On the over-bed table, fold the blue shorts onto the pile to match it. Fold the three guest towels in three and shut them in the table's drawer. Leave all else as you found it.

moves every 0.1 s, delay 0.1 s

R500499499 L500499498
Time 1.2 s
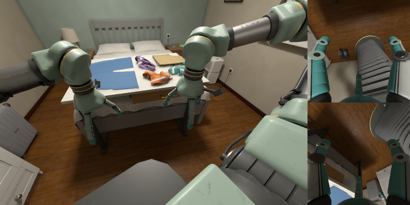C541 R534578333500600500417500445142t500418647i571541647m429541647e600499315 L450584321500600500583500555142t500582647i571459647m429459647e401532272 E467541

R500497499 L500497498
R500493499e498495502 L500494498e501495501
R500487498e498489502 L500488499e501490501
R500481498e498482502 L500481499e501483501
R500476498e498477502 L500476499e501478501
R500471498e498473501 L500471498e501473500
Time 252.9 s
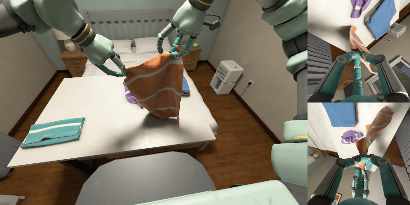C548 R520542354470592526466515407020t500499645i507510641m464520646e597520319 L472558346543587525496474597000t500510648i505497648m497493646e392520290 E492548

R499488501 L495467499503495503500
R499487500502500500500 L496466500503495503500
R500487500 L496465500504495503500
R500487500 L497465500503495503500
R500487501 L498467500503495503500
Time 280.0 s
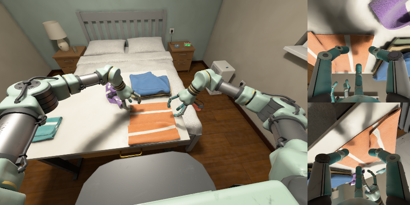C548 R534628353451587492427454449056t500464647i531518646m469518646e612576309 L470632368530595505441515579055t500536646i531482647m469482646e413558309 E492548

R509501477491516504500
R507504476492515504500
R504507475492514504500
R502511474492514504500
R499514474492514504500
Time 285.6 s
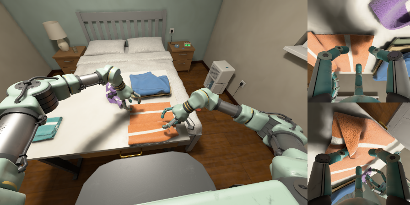C548 R521635337439579496421439495056t500464647i531518646m469518646e615589299 L470632368530595505441515579055t500536646i531482647m469482646e413558309 E492548

R501499510
R501498508
hold
R500498501
hold
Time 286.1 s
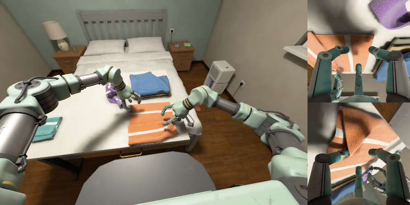C548 R521635341439579496421439495056t500464647i531518646m469518646e613589301 L470632368530595505441515579055t500536646i531482647m469482646e413558309 E492548

hold
R500499499t500505500i496498500m504498500
R501500499
R502501499t500505500i496498500
R502501499t500505500i496498500m504498500
R502501499t500505500i496498500m504498500
R502501499t500505500i496498500m504498500
R502501499t500505500i496498500m504498500
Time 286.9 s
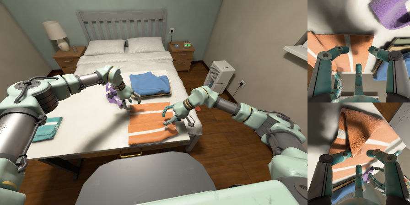C548 R522636341439579496421439495042t500472647i526515646m474515646e614589300 L470632368530595505441515579055t500536646i531482647m469482646e413558309 E492548

R502501499t500505500i496498500m504498500
R502501499t500505500i496498500m504498500
R502501499500500501500t500505500i496498500m504498500
R502501499t500505500i496497500m504498500
R502501499t500505500i496497500m504497500
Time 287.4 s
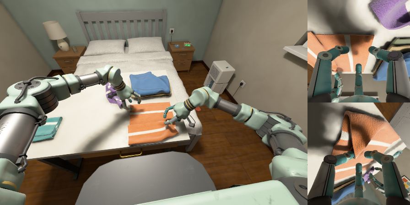C548 R523637341439579496421439495029t500479647i520512646m480512646e615589300 L470632368530595505441515579055t500536646i531482647m469482646e413558309 E492548

R502501499t500505500i496497500m504497500
R502500499t500505500i496498500m504497500
R502500499t500505500i496498500m504498500
R502500499501501500500t500506500i496498500m504498500
R502501499t500506500i496497500m504498500
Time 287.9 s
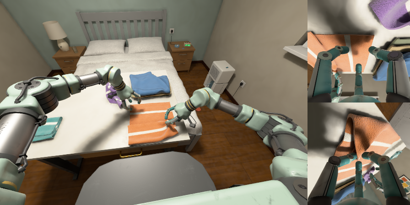C548 R524638341438579496422438495015t500487647i515508647m486508646e615589299 L470632368530595505441515579055t500536646i531482647m469482646e413558309 E492548

R502501499t500506500i496497500m504498500
Rt500506500i495497500m504497500
Rt500507499i495497500m504497500
Ri494496499m505496499
Rt500503498i493495498m506495499
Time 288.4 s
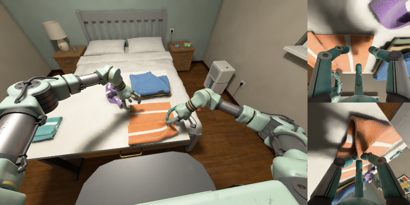C548 R525638342438579497422438495006t500492649i510507648m490507648e616590298 L470632368530595505441515579055t500536646i531482647m469482646e413558309 E492548

Ri494495498m506495499
Rt500510495i491493494m508494495
Rt500522488i478486484m520487485
Rt500531480i467481471m531481472
Rt500533476i464478466m534479467
Rt500532477i465478467
R499495499m533479468
R500490499
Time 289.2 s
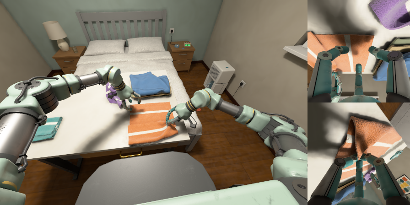C548 R525638342438579497422438495001t500494648i508506648m493506647e616590298 L470632368530595505441515579055t500536646i531482647m469482646e413558309 E492548

R500484500
R501480500
R501477501
R501477500499499499500
R500480500
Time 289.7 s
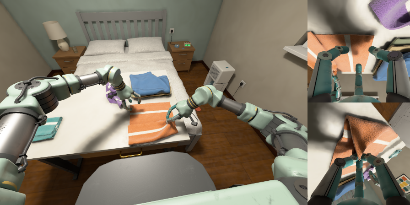C548 R526632342438579497421438495001t500494648i508506648m493506647e617587299 L470632368530595505441515579055t500536646i531482647m469482646e413558309 E492548

R500484499
R500490499
hold
hold
R499499499
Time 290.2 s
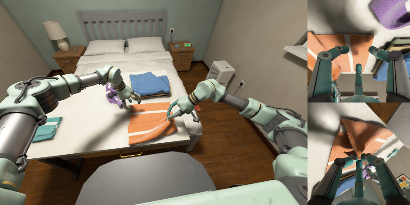C548 R526626342439579496421439495001t500494648i508506648m493506647e617584300 L470632368530595505441515579055t500536646i531482647m469482646e413558309 E492548

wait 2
R500502498
R500505498
R502510497
R503512496501501501500
R504513494
